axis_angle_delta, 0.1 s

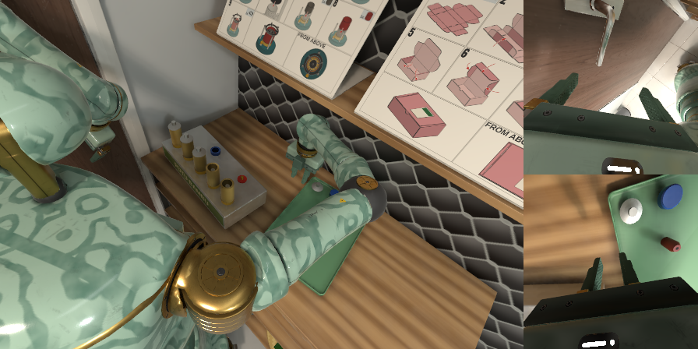R 576 -292 82, -2 0 -100, -34 -94 1, 30. L 310 251 283, 2 67 -74, -25 -72 -65, 110. Base. Camera -32 -308 772, 63 15 -76, 32 -94 8

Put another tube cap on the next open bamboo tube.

right position: 2.3 -4.2 -0.5; rotation: -0.55 -0.51 0.66 0.5
left position: 0.0 0.0 0.0
base: 0.0 0.0 0.0
